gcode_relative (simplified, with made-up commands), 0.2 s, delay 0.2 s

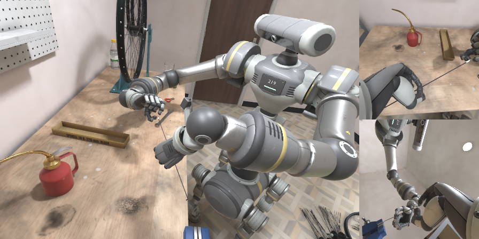R 603 -169 1086, 37 89 -26, -39 40 83, 5, tips 14 27 91, 15 52 92, 5 37 62, -8 34 56, -18 33 50. L 645 -54 1045, -59 -32 -74, -79 42 45, 0, tips 14 -33 91, 16 -43 92, 6 -37 57, -8 -34 51, -18 -34 47. Camera 938 215 1413, -64 -55 -54, -71 69 13

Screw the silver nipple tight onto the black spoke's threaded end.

T1 G91 G1 X-0.9 Y-0.6 Z-1.1 A-10.0 B-20.3 C8.1 S4.6
